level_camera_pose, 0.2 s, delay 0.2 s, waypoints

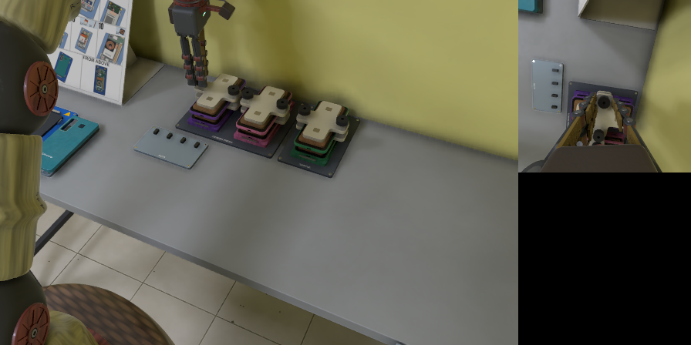R -151 652 924, 0 100 -1, 25 1 97, 32. Base. Camera 744, -2 73 68, 100 2 0
R462663481500600499525501597032 B500500500

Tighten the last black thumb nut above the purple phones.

R462664481500600500526501597032
